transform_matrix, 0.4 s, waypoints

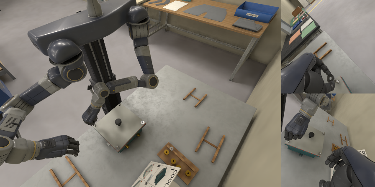R 267 -436 322, 0 -1 -100, 26 97 -1, 40, tips 15 19 124, 21 74 126, 4 74 125, -13 75 122, -28 76 109. L 119 -263 158, -1 0 -100, 9 100 0, 7, tips 15 -32 124, 15 -64 125, 7 -45 65, -10 -42 58, -22 -41 52. Base. Camera 654 -360 916, -47 45 -76, 73 68 -5
right matrix: -0.965 0.262 -0.001 0.267 0.262 0.965 -0.006 -0.436 0.000 -0.006 -1.000 0.322; gripper: 0.040; thumb: 0.015 0.019 0.124; index: 0.021 0.074 0.126; middle: 0.004 0.074 0.125; ring: -0.013 0.075 0.122; little: -0.028 0.076 0.109
left matrix: -0.996 0.088 -0.006 0.119 0.088 0.996 -0.001 -0.263 0.006 -0.001 -1.000 0.158; gripper: 0.007; thumb: 0.015 -0.032 0.124; index: 0.015 -0.064 0.125; middle: 0.007 -0.045 0.065; ring: -0.010 -0.042 0.058; little: -0.022 -0.041 0.052
base: 0.000 0.000 0.000

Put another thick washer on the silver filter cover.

right middle: 0.004 0.073 0.125; little: -0.028 0.077 0.109
left matrix: -0.996 0.088 -0.006 0.119 0.088 0.996 0.000 -0.262 0.006 -0.001 -1.000 0.148; gripper: 0.000; thumb: 0.016 -0.040 0.123; index: 0.016 -0.057 0.123; ring: -0.011 -0.042 0.057; little: -0.021 -0.041 0.052
